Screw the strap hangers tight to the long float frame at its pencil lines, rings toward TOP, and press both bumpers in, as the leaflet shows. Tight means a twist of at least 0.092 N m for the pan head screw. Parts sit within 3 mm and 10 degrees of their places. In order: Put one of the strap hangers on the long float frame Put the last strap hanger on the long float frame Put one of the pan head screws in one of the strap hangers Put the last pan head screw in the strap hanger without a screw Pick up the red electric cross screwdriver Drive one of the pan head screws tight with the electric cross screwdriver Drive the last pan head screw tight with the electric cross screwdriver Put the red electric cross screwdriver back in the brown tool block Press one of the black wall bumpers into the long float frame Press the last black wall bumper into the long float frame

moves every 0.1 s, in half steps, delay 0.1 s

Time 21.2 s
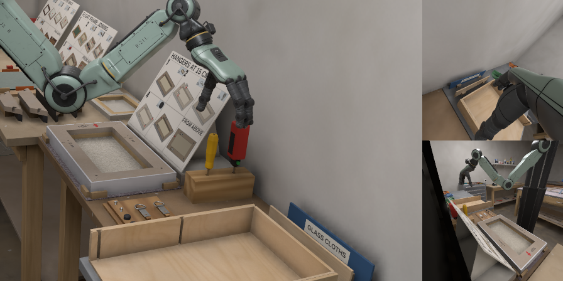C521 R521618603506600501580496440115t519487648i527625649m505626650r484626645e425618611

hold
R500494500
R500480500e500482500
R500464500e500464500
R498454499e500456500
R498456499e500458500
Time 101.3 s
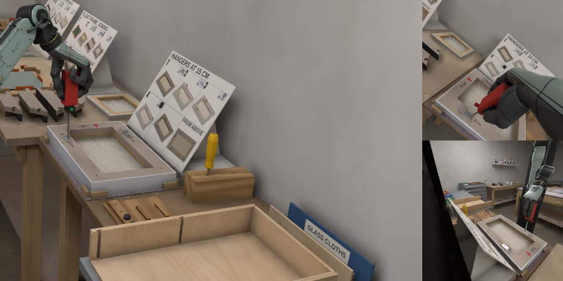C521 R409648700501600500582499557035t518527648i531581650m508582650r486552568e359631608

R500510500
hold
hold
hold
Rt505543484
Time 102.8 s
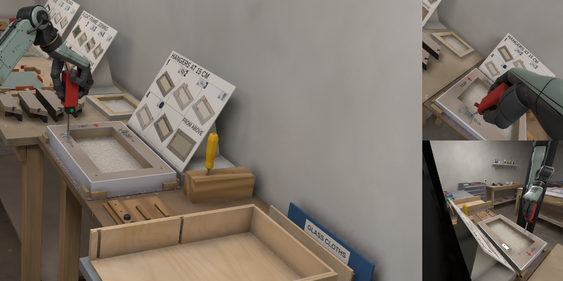C521 R409649700501600500582499557035t518527648i531581650m508582650r486552568e359631608

hold
hold
hold
R498510499
hold
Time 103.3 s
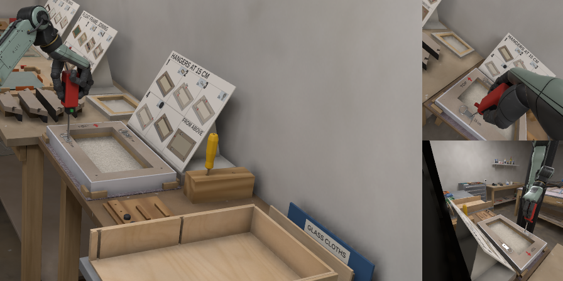C521 R409649701501600500582499557035t518527648i531581650m508582650r486552568e359631608

hold
R501510498
Rt507542485
hold
hold
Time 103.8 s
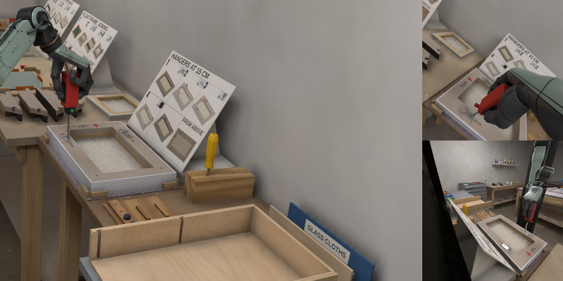C521 R409649701501600500582499558035t516527648i531581650m508583650r486552568e359631608

Rt510542485m499478492
hold
Rt513543484m498477491
hold
hold
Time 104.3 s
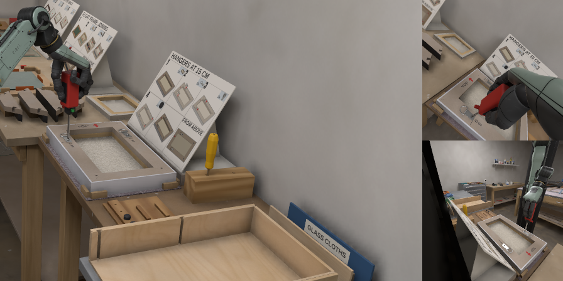C521 R409649701501600500581499559035t513527648i531579650m509583650r486553568e359631608

R500506496498496499500t516543484
R500502496498484499500
R499500497498478499500
R499498497498474499500
R500496500498472499500
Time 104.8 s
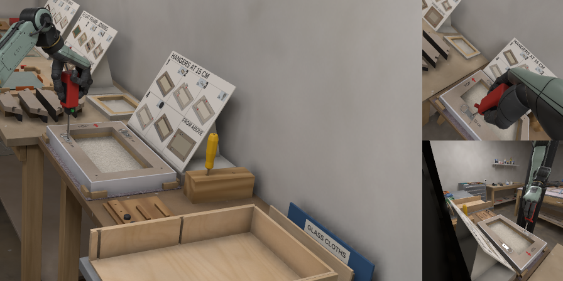C521 R409649700501600500571499571035t518527648i531581650m508582650r486552568e358631606

R500496500500474500500
R498494499500476500500i497478492m499480492
R498494499500476500500
R500492500500484500500
R501492498t502543484m500482492
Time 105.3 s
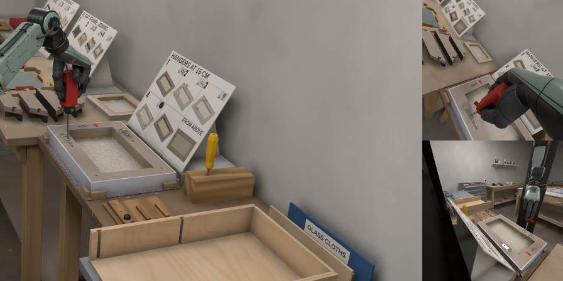C521 R409648700502600500553499585035t525527649i530582650m508580650r486552568e358631606

R500492500
hold
Rt500543484m499482493
hold
hold
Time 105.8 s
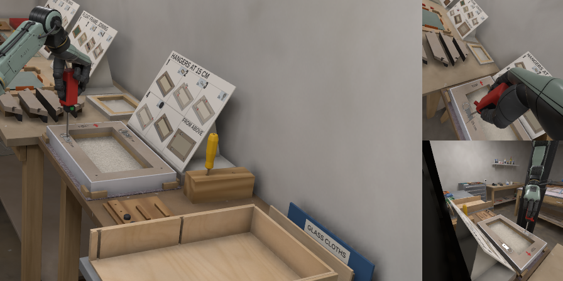C521 R409647700502600500551499586035t524527649i530582650m509580650r486552568e358631606

R505490487502500501500
R511480472503502499500
R522468457503506499500
R533460447504508498500t500543484m499481492
R551452444502510497500
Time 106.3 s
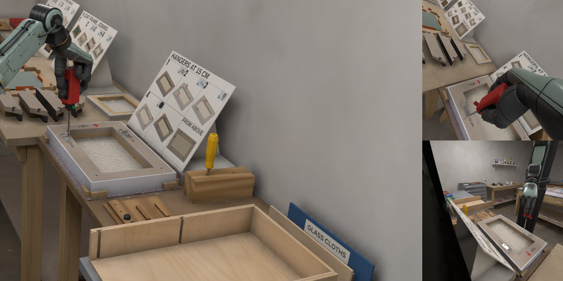C521 R412644695502600501553498585035t523527649i530582650m509580651r486552568e357631605

R565448443502512497500
R576448447503512495500
R582452453503512495500
R587454457503512495500
R591456462501512494500
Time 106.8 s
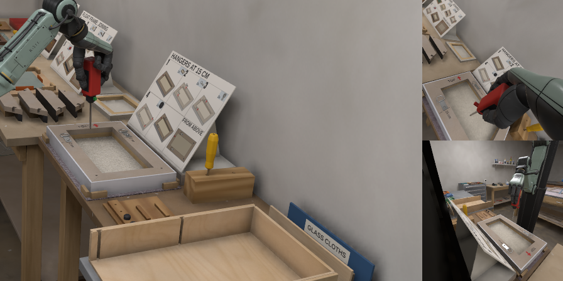C521 R430630681506600505561492579035t520527648i531582650m510582651r486552568e362631609

R592460468501514494500
R595462471501514494500
R598466473500512496500
R599470476499512497500
R600474479499512497500
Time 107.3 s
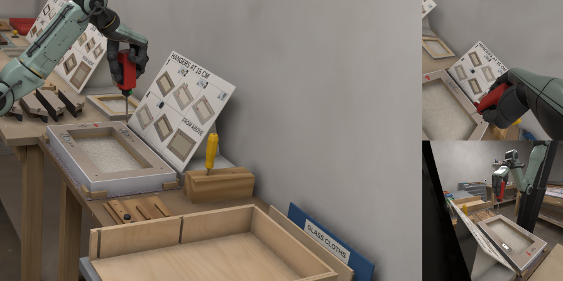C521 R457620673510599507569488571035t520527648i531582650m510582651r486552568e379628616

R601476480499512497500
R602480482499512497500
R604486483499514497500
R605492486500514500500
R605496486499512502500
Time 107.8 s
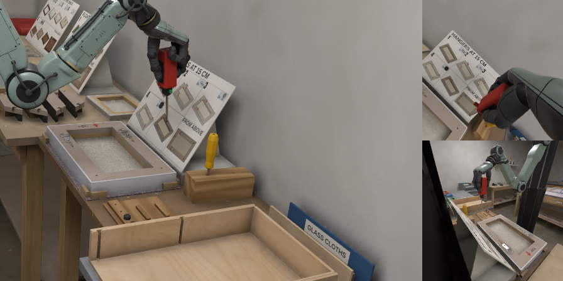C521 R485615668511599505577488563035t520527648i531582650m510582651r486552568e400620621

R605504486498512503500
R604512488498512503500
R603522490498512503500
R598530489498512503500i497479493m498479491
R591544490498514503500
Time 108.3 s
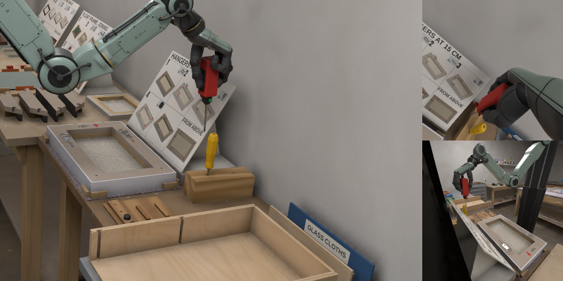C521 R517619665506600502585494553035t520527648i531582650m510582651r486552568e422606623

R585554489499514502500
R568560490499510502500
R549558491499508502500
R531546495498508499500
R517530498498506499500
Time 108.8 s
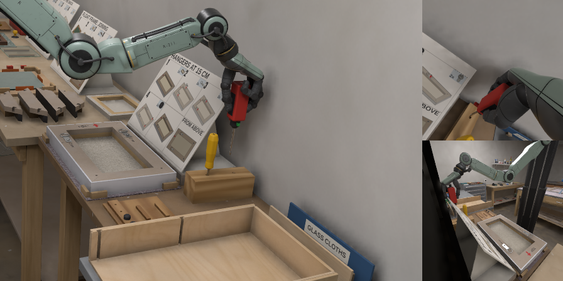C521 R535633662501600500589499545035t520527648i530582650m509582651r486552568e430599624

R506516501
R502506501
hold
R499500502
hold
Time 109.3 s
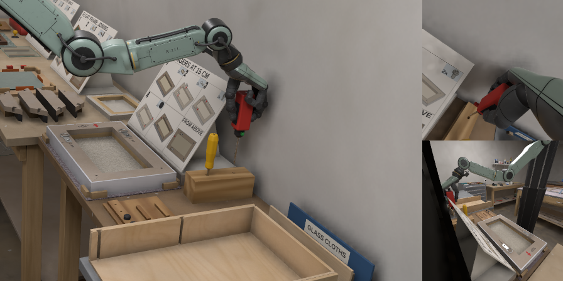C521 R538638662501600499590500543035t520527648i530582650m509582651r486552568e431598624

hold
hold
hold
hold
R498496499
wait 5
R497512498499500497500
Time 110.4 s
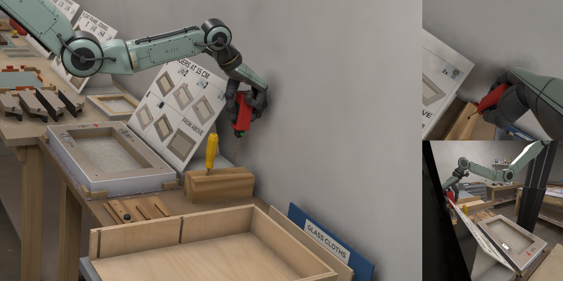C521 R538638662501600499590499543035t520527648i530582650m509582651r486552568e430598624

R496528495499500495500
R497534498498500496500
R500532500
R499540502
R498548499
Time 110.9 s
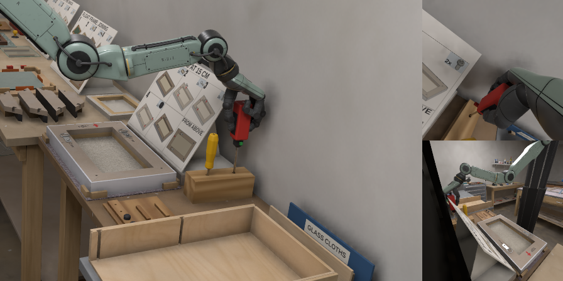C521 R538646661503600498590498543035t520527648i530582650m509582651r486552568e428600624

R498548499t503542485m498478491
R498546499
R497536501
R497524501
R500510500
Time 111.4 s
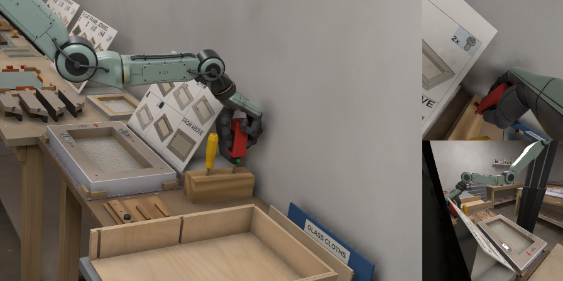C521 R538659661503600498590498543035t519527648i530582650m509582651r486552568e427602623

hold
R500496500
hold
R498500499t502533490i499484496m498483493
Rt500511498i500495499m499494498
Rt500499500i500501500m501500500
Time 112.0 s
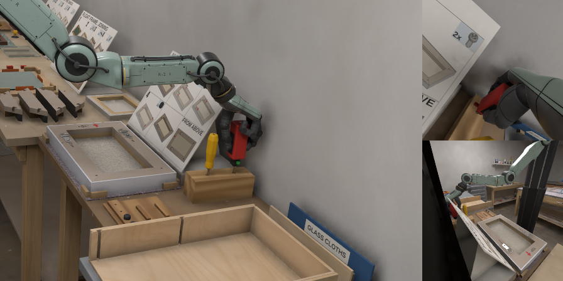C521 R538660661504600498590498543036t519527648i530582650m508582651r486552568e427602623

Rm501501500
Ri500501500
R499498502t500500499m500501500
Rt500498500i500503500m500503500
Rt500495500i500507500m499508499r500498503
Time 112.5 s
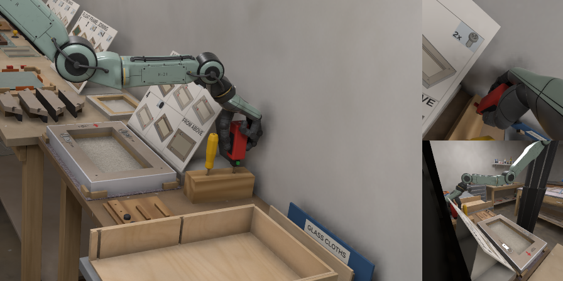C521 R538660661504600498590498543041t519524648i530584650m509584651r486552568e427602623

Rt500494500i500509500m499508499r500497507
Rt500497500i500506500m499505499r500497508
Ri501502500r500499507
Rt500501500i501499500r500500505
R500498500r500500503
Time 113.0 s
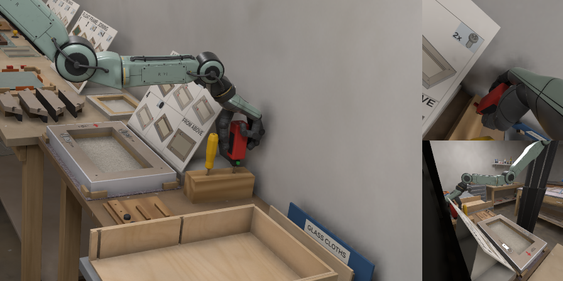C521 R538660661504600498590498543054t519519648i531592650m508592650r486549578e427601623

R500484500
R500464500
R498446499
R498434499
R500422500
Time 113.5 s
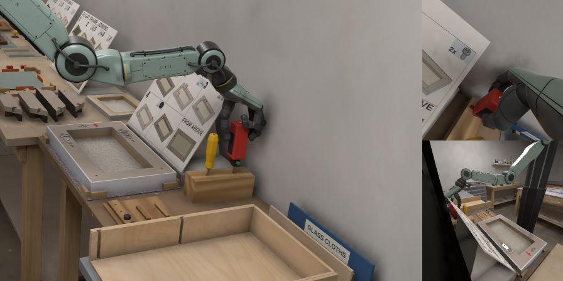C521 R537651661504600498590497543053t519520648i531592650m508592650r486549579e427602623

R496416500
R472432493
R446456485
R435482481
R438494483
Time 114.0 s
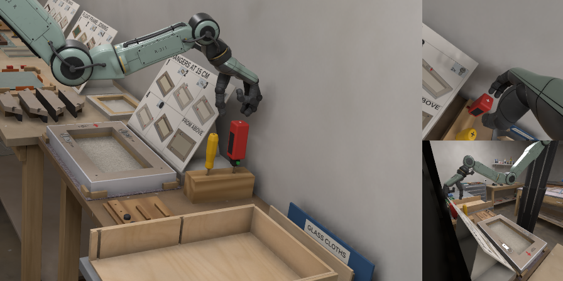C521 R530633659505600498590497543053t519520648i531592650m508592650r486549579e425604623

R452502487
R468504491
R484504496
hold
hold
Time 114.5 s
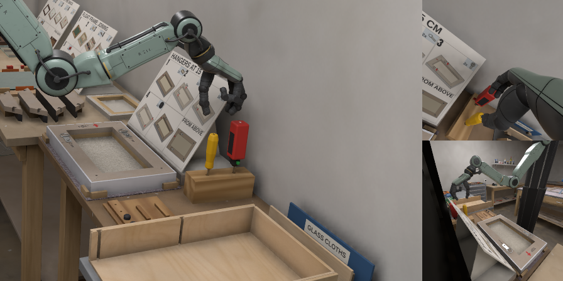C521 R520633656504600498590497543053t519520648i531592650m508592650r486549579e416611620

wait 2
Ri499502501m500499500
Rt500493502i497510502m499489496
Rt500481502i494521501m498470476
Rt501474500i494523499m499463452
Rt501476497i493521496m501477454
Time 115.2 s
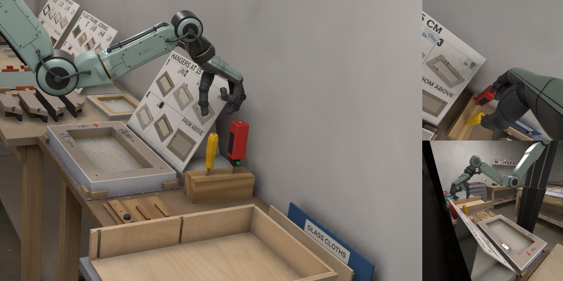C521 R520633656504600498590498543063t519506651i526608652m506568633r486549579e417611620

Ri494513497m501491472
Rm501499487
Rm500499493
Rm500500496
hold
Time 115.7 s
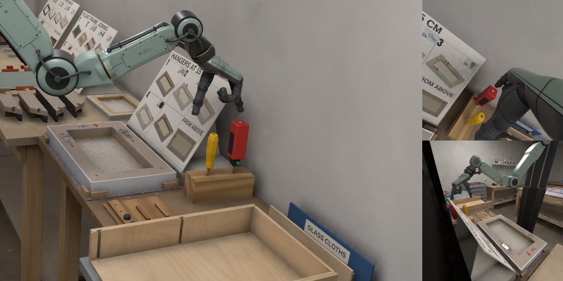C521 R520633656504600498590498543082t520488647i520626648m508552591r486549579e417611620

hold
R489500487500500496500t500504501i500495501
R476500470503500490500t500507502i500493502
R462506453505498487500t500507502i500494502m500500499
R454512444504498484500t500512502i500489503m500500497r500500499
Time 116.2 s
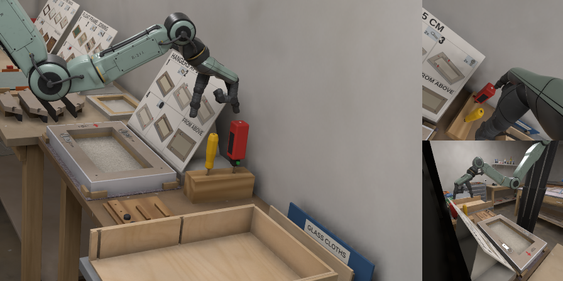C521 R517634652508600499590493543075t520492649i520620650m508552590r486549579e413614618

R445524434505498480500t500502500i500496500m500501500r500500501
R442532428504498477500t500502499i500498499m500500501r500500501
R439538426501498478500t500503499i500498498
R440540427500498479500t500508499i500494499
R442546428500498484500t500510500i500491500
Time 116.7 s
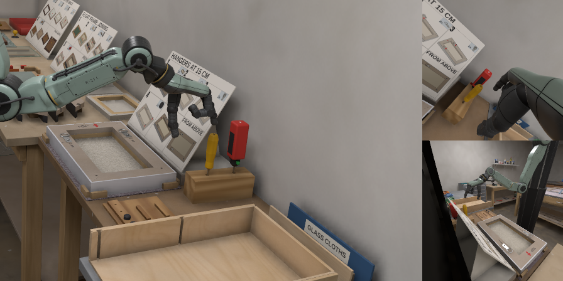C521 R503641633528596503586473544062t520501649i520611650m508552590r486549580e388626608

R444550429498500492500t500509498i500490497
R447552431495500497500t500510493i500489492
R451556433495498501500t501511485i501490487
R452560435495498509500t502510482i502491484
R455562437497500514500t501507487i502492489
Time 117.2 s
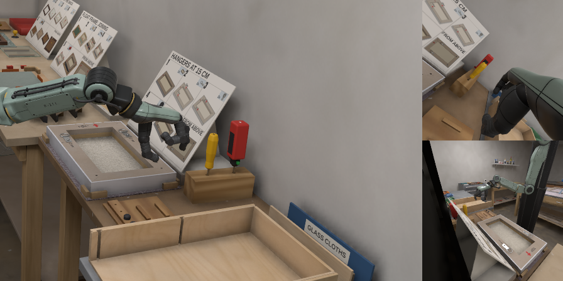C521 R488656611532595501584471546032t522520634i521591636m508552590r486549580e364631604

R459566442498498520500t501507495i502491495
R463570444498498524500t500506499i501491499
R467570449498498524500t500508500i500495500
R470572453500498523500t500507500i500496500
R477566464500500521500t500499499i501495499m500500499r500500499
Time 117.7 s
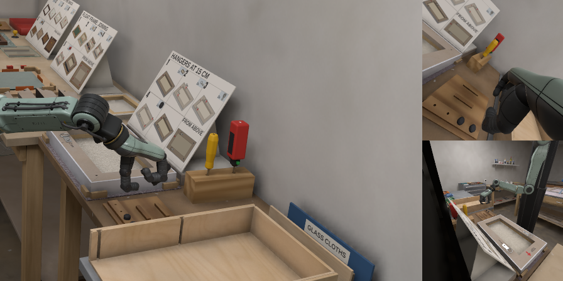C521 R478674597515599501586487548018t522530629i523581631m508552590r486549580e364631603

R483558474499500518500t501505497i502488496m500500497r500500497
R488542484500500512500t500499500i500501500m500501500r501500500
R492528491500500507500t500502501i499504502m500500501r500500501
R497514494500500504500i499506502m500500502
R499506497
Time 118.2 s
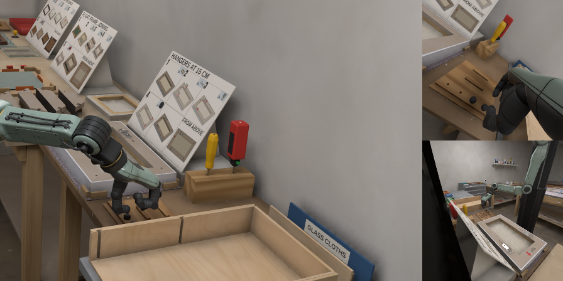C521 R474687591502600501587497549014t522533629i523579631m508552589r486549580e368630601

hold
hold
hold
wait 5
R500514500
R502528501
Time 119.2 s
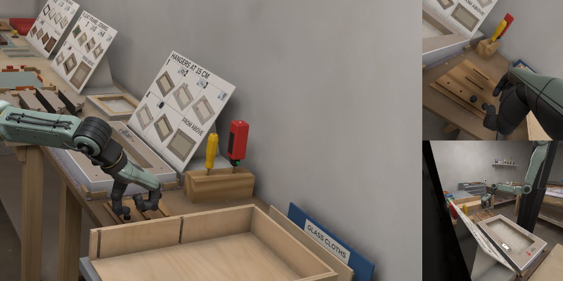C521 R474688591502600501587497549014t522533629i523580631m508552590r486549580e368630601

R502534501500498500500
R501532498500498500500
R500524500
R500516500
R497510501
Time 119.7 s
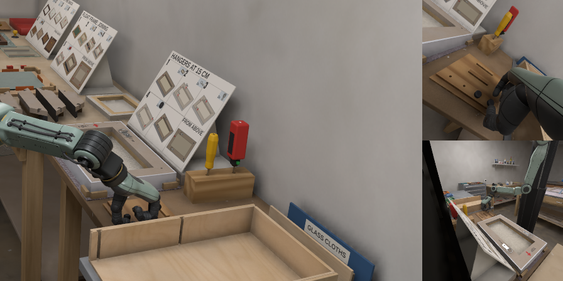C521 R475695591502600501587498549014t522533629i523580631m508552590r486549580e369630601

hold
R500500500
Rt500502500i500498500
Rt500505500i500495500
hold
Ri501495500
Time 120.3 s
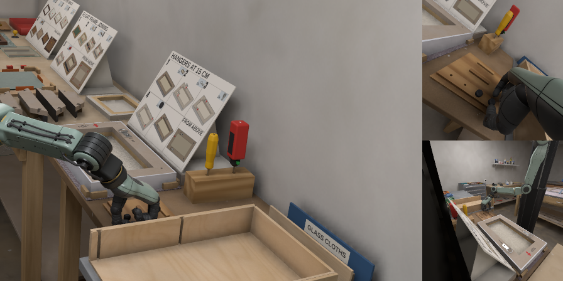C521 R475696591502600501587498549011t522535629i523578631m508552590r486549580e369630601

Ri501495500
Rt500496500i501495500
Ri500495500
Rt500500499i500499499
Rt500503499i500499499m500500497r500500498
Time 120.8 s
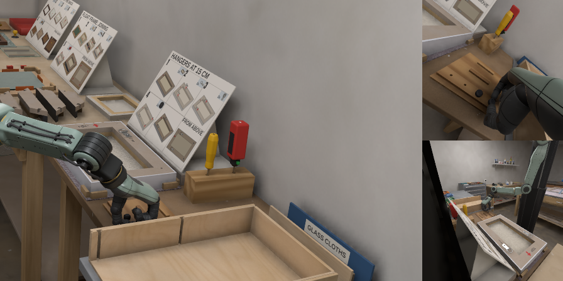C521 R475696591502600501587498549007t522535629i524570631m508552590r486549580e369630601

Rm500500496r500500496
Rt500502499
Rt500502499i500498499m500500496r500500497
Rr500501497
Rt500502500
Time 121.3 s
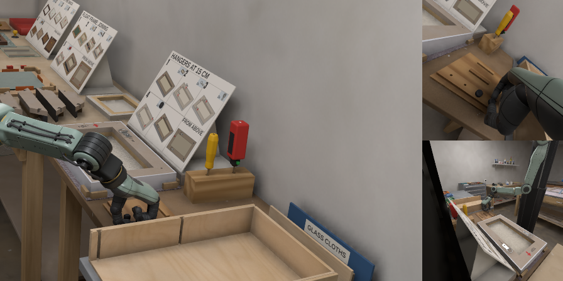C521 R475696591502600501587498549005t522538628i524570630m508552585r486549576e369630601

Rm500500499
hold
R500498500i500497499
R500488500
R500478500
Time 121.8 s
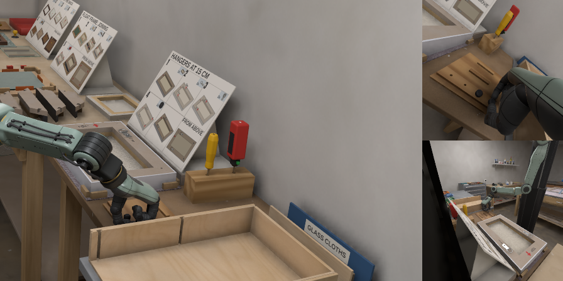C521 R475696591502600501587498549004t522538629i524570630m508552583r486550573e369630601

R500472500
R500470500
R500482500t500502499i500499500
R500494500t500501500i500500501m500500507r500499507
Rt500504501i500497501
